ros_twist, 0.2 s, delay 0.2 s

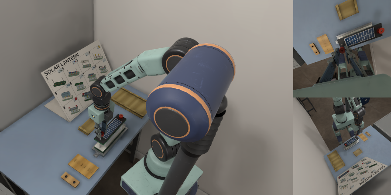R 325 79 170, 0 0 -100, 11 -99 0, 21. Base. Camera -154 472 1025, 41 -59 -70, -72 -68 15

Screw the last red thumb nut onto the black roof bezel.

twist: {linear: {x: 0.005, y: 0.000, z: -0.053}, angular: {x: 0.00, y: 0.00, z: 0.00}}
gripper: {position: 0.000}
cmd_vel: {linear: {x: 0.000, y: 0.000}, angular: {z: 0.00}}
